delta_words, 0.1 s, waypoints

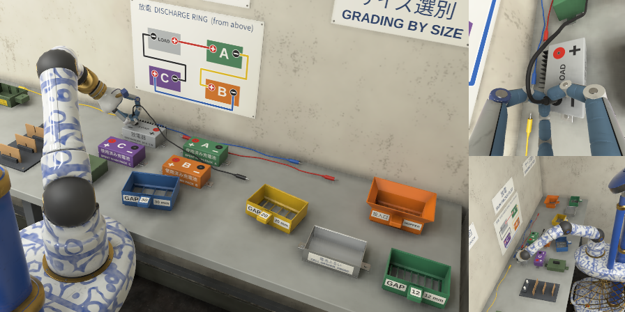R -284 780 1418, 69 70 20, -56 68 -47, 5, tips 0 -11 129, 16 0 128, -6 -1 130. Base. Camera 1690, 3 54 84, 100 -6 0

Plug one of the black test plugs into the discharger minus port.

R left 1 down 2 tipaway 0 close 5t500500499i497499499m502499499 B500499500
